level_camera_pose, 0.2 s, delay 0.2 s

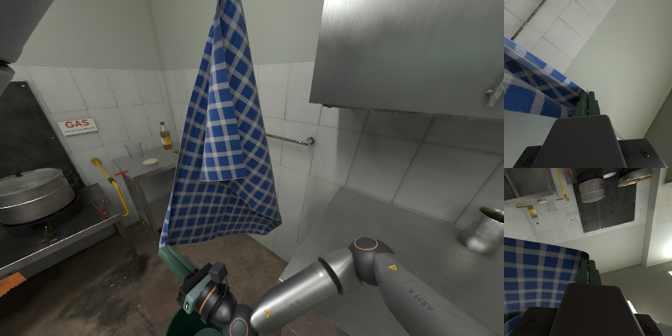R -206 366 261, -82 -18 55, -49 -29 -82, 2. L -56 -179 461, 35 -4 94, -65 -73 21, 2. Head -5 28. Camera 1429, 0 47 88, 100 0 0
R448591315418482555451471418002 L486455365535496594435427521002 E500500

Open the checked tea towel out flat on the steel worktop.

R452593310417485554451474417000 L484457369538496592433430524000
